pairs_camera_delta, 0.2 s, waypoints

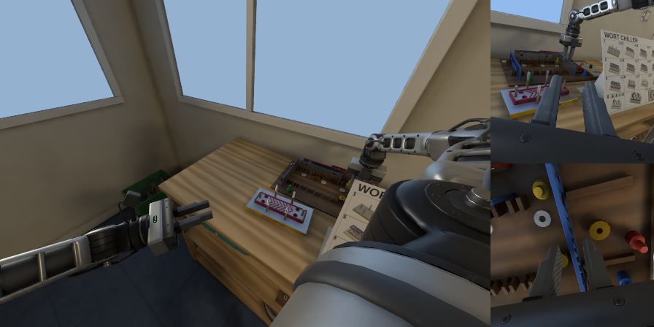R 455 100 674, 0 81 59, 82 34 -47, 25. L -96 114 400, 92 -24 32, 40 54 -74, 25. Base. Camera 1328, 0 -81 -59

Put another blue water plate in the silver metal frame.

R: position x=+0 y=+8 z=+6 | L: position x=+0 y=+0 z=+0 | base forward=+0 left=+0 turn_left=+0.0
